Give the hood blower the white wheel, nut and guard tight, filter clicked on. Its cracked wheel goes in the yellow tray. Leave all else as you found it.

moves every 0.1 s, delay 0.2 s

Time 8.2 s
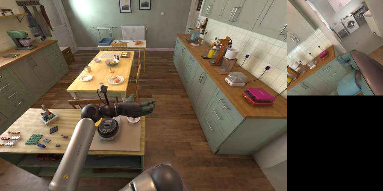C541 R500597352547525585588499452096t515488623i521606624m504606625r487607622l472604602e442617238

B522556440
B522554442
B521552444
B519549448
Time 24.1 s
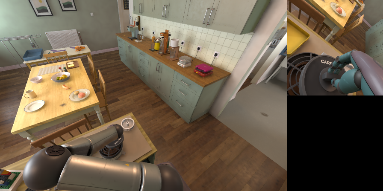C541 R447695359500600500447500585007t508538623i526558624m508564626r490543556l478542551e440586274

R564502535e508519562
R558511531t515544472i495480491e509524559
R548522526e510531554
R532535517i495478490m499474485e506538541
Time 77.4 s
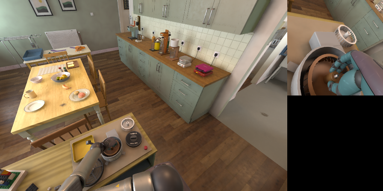C541 R436728354500600499534500594018t515530624i524562625m506563625r490540564l479539558e434628253

Rr500500497l500500498
Rr500500497l500500498
hold
Rr500501497l500501498
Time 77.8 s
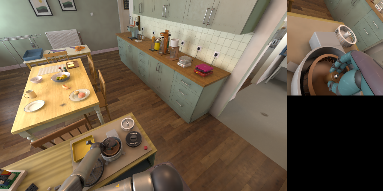C541 R436728354500600499534500594018t515530624i524561625m506563625r490540561l479539555e434628253

hold
hold
R501486499r499501499l500501498
R501473499
R501456500t502517495i498490497m500491496r500501499
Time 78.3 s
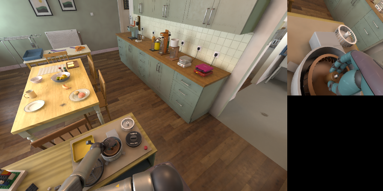C541 R436728354500600499534500594018t515530624i524562625m506563625r490541557l479540553e434628253

R499446500t502519494i498489496m500490496r500501499l500501499
R490450500500499500500t502522493i498487496m500489495r500502499
R478461501500498500500t502522492i498486495m500488495
R460478502500496500500e501508495
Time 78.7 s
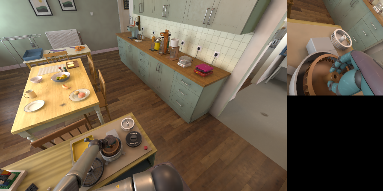C541 R436716353500600499534500594018t515530624i524562625m506563625r490542556l478541551e435619251

R446494504500495500500e499520500
R436501504500494500500
R432502504500493501500
R431500504500493501500
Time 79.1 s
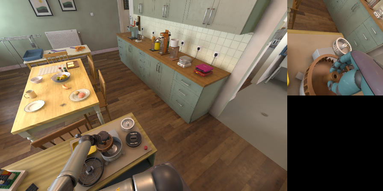C541 R423707355500600499531500595017t515530624i524561625m507563625r490543556l478542550e435618249

R431500504500493501500
R434504503500493500500
R439511503500493500500
R454524502500493501500
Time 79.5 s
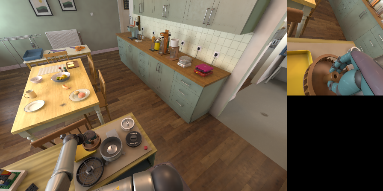C541 R398707356500600499523500597017t515530624i524561625m507563625r490543556l478542550e434625255

R470534501500493501500
R486536500
R495530500500497501500
R500517500500498501500
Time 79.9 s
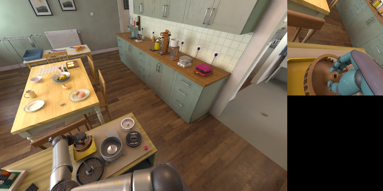C541 R380715357501600499514500599017t515530624i524561625m507563625r490543556l478542550e434634265

hold
hold
R502499499
hold
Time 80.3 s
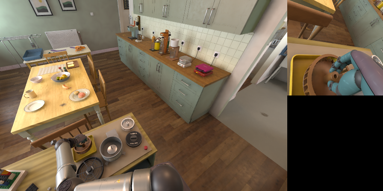C541 R379723357500600499511501599017t515530624i524561625m507563625r490543556l478542550e434639268

hold
R501499500e500496502
Re498489506
Re497485508
Re497483509
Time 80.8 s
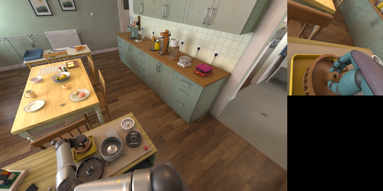C541 R379723357500600499511501599017t515530624i524561625m507563625r490543556l478542550e434639268

R500504499
R497513499
R497521498
R498524499
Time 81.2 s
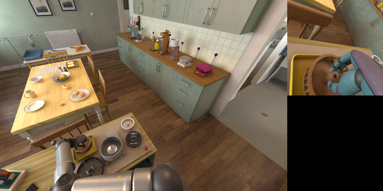C541 R378723357500600499511501599017t515530624i524561625m507563625r490543556l478542550e433634271

R500520500
R501516499
R501509499
R502504499
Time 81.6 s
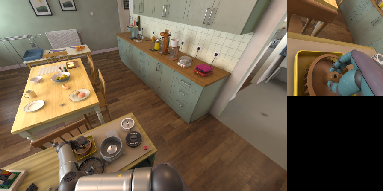C541 R377732357500600499511501599017t515530624i524561625m507563625r490543556l478542550e434640274

hold
hold
hold
Rt502516495i498491497m499492497
Rt500505499i499497499m500498499
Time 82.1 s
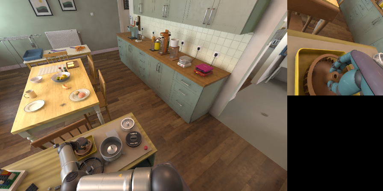C541 R377734357500600500511500599017t515530624i524561625m506563625r490543556l478542550e435642275

R501500500t500499500i500501500m500501500
Rt500497500i500503500m501504500
Rt500495500i500507500m500506500
Rt500486500i500517500m500515500r500499502l500499501
Rt500489500i500514500m500512500r500498506l501498505
Rt500493500i500508500r500498504l501497505
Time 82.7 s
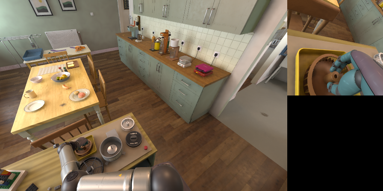C541 R377734357500600499511501599027t515525624i524566625m507568625r490543556l478542550e435642275

Rm500501500r500499506l501498506
Rr500499505
Rl500501503
Rr500500502l500500502
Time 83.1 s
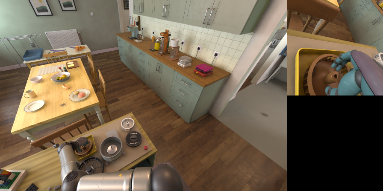C541 R377734357500600499511501599047t515516624i524578625m507578625r490541562l479539557e435642275

R502495499r500500501
R502482500r500500501
R505468502500501500500
R514457508500503500500
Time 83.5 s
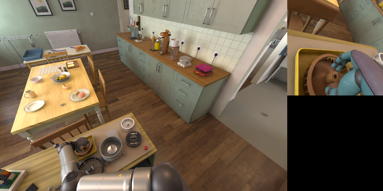C541 R377734357500600499511501599047t515516624i524578625m507577625r490540566l478539559e435642275

R527456516500506500500
R543467528500510500500
R556481537500512500500
R564493543500513500500
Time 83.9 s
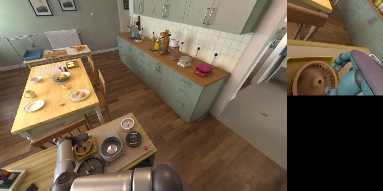C541 R383720361500600499516501599047t515516624i524578625m507577625r490540566l478539559e433632271

R566497544500513500500
R566499544501513500500
R566499544501513500500
R567499544500514500500
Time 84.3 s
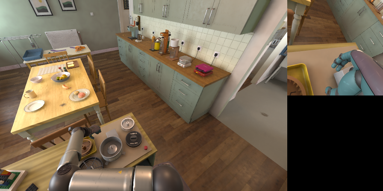C541 R405717376500600499531501595047t515516624i524578625m507577625r490540566l478539559e432626275

R567499544500514500500
R567499544500514500500
R567499544500513500500
R566499544500513500500
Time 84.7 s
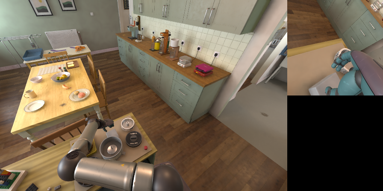C541 R428717391500600499547501588047t515516624i524578625m507577625r490540566l478539559e434624287

R564502543501513500500
R559510539501513499500
R551518532500512500500
R534525521500509500500
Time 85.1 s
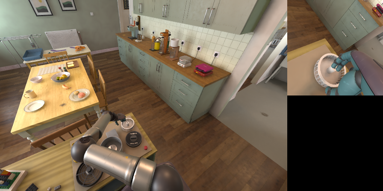C541 R451717407500600500561501579047t515516624i524578625m507577625r490540566l478539559e438625302

R519525511500506500500
R507517504
hold
R502501500
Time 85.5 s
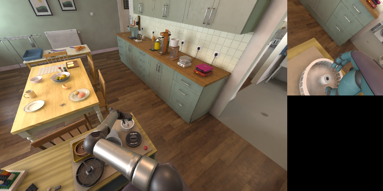C541 R462726414500600499569501573047t515516624i524578625m507577625r490540566l478539559e444633313

hold
hold
R500505499t500505500i500495500m500495500
R499510500
R499516500i500495500m500495500
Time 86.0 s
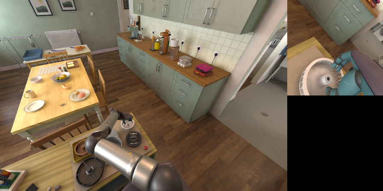C541 R463727414500600499569500572046t515516624i524577625m507577625r490540566l478539559e444634314

R500517500t500504500i500495500m500495500
R501515499i500495500m500495500
R501511500t500503500i500495500m500495500
Rt500504500i500495500m500495500
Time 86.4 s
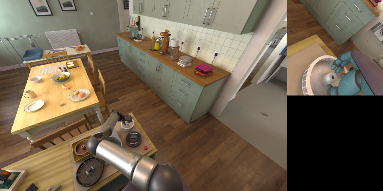C541 R462733414500600499569500572034t515522624i524571625m507570625r490540566l478539559e446638314

Ri500495500m500495500
Rt500504500i500495500m500495500
Rt500504500i500495500m500495500
Rt500504500i500495500m500497500
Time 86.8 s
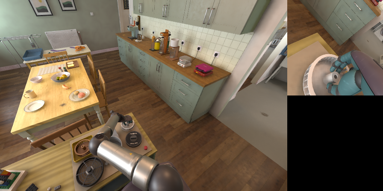C541 R462735415500600499569500572024t515525624i524564625m507564625r490540566l478539559e446641315

Rt500499500i500494500m499500500
Rt500502499i499499499m499498499
Rt501512497i499495498m499493497r500500499l500501499
Rt502522494i498492497m500490496r500500497l501500497
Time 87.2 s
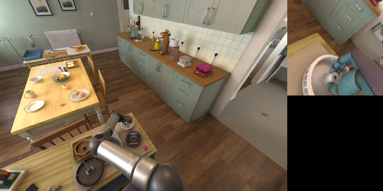C541 R462735415500600499569500572021t515525625i524560626m506563626r490540566l478539559e446641315

R501497499t502520494l501501497
R501485499i498491497m500491496r500500497
R501470499t501519495m499490496r500500497l501501498
R500454498500497500500t501519494i498490496l500500498
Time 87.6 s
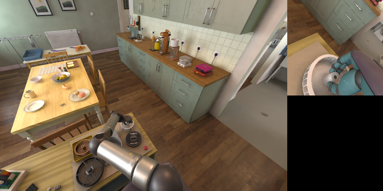C541 R462735414500600499569500572017t516528624i524560626m506561625r490540563l479539557e446640315

R499446495500495500500t501521493i498489496m500489495r500500497l500500498
R495446483500492500500t501523492i498488496m500488495r500500497l500500498
R489452469500491500500t502525491i498488495m500487494l500501498
R481467451500489500500r500501497l500501498
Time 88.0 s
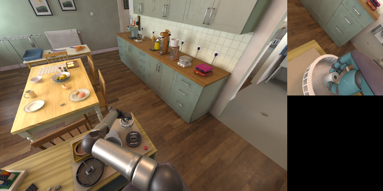C541 R461719414500600500566500575017t516528624i524560625m506561625r490540560l479540554e443630312

R476482439500489500500l500501498
R473493431500488500500
R472498429500489500500
R472499429500489500500t501525491r499501499l500501499
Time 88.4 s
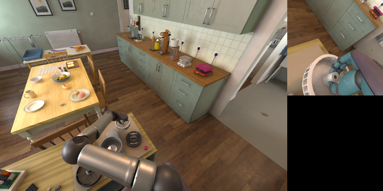C541 R454708396500600500556500583017t516529624i524560625m507561625r490541557l478541552e436614297

R472500430499489500500
R474500432499489500500
R475501436499490500500r500502499
R481505450500492500500
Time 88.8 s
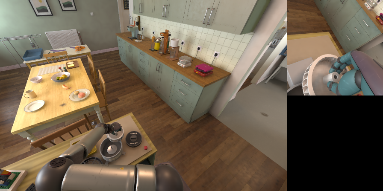C541 R443708371500600500544500590017t515529624i524560625m507561625r490542556l478542551e433607274

R487508465500494500500
R494507482
hold
hold
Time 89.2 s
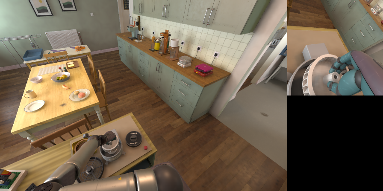C541 R436710355500600500535500594017t515529624i524560625m507561625r490543555l478542550e435606258

hold
R502504500
R503509500
R503514500
R502513500
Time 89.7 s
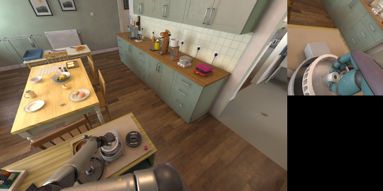C541 R436711354500600500534500594017t515529624i524560625m507561625r490543555l478542550e435606256

R501509500
hold
hold
hold
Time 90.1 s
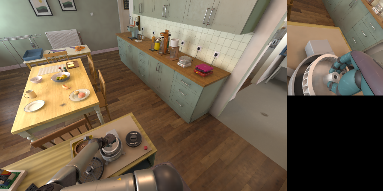C541 R436715354500600500534500594017t515529624i524560625m507561625r490543555l478542550e434610257

R501510500
R501521500
R502529499
R502529499
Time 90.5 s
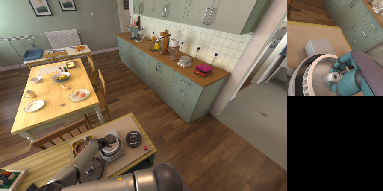C541 R436718354500600500534500594017t515529624i524559625m507561625r490543555l478542550e434610258

R502524500
R502518500
R502511499
hold
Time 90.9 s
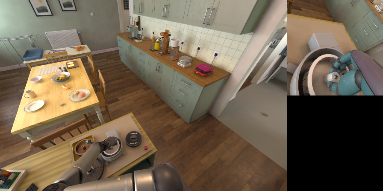C541 R436727354500600500534500594017t515529624i524559625m507561625r490543555l478542550e433618259

R502503499
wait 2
Rt501513497i499495499m499493498
R502501499t500501500i500500501m500499500
Rt500498500i500502500m500502500
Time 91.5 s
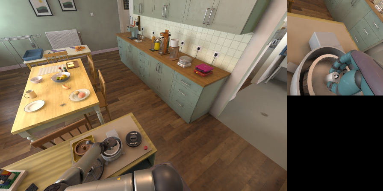C541 R436728354500600500534500594017t515528624i524559625m507561625r490543555l478542550e433620260

R502497499t500496500i500504500m501504500
R502484499t500491499i500512499m500512499r500499502l500499501
R506469500500502500500t500484500i501521500m500518500r500496504l501498505
R519463501500508500500t500490500i500515500m500514500r500499505l500498504
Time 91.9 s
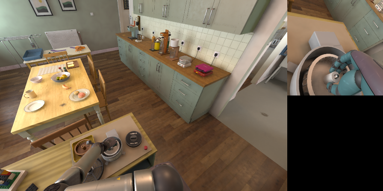C541 R437728354500600500534500594024t515525624i524563625m507564625r490543555l478542550e433620260

R537466502500515500500r500499503l501498506
R556478503500523500500t500501500r500500506
R570489504500529500500l501499504
R578497505500533500500r500499504
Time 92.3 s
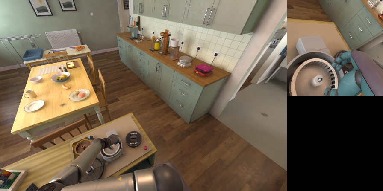C541 R444716354500600500545500589051t515513624i524580625m507580625r490541561l478539556e434612258

R581499505500534500500r500500502
R582499505500535500500
R581500504500535500500
R578507504500534500500e500520547
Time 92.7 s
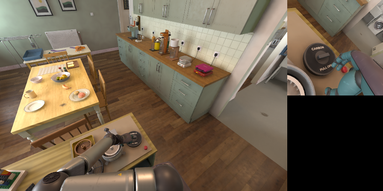C541 R472715356500600500576500565050t515514624i524580625m507580625r490540565l479539559e433612265

R572516503500534500500e503528551
R557529502500533499500
R539539502500531499500
R521541501500524500500
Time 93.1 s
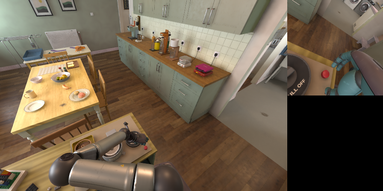C541 R498718357499600500596501527050t515514624i524580625m507580625r490540566l479539559e433617282

R510535500500516500500
R504522499500508500500
hold
hold
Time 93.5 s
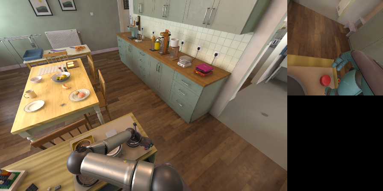C541 R506732357500600500600500499050t515514624i524580625m507580625r490540566l479539559e435631294

hold
R500505500t500505500i499495500m500495500
R500511500
R500516500t500505500i500495500
R501518500t500504500i500495500m500495500
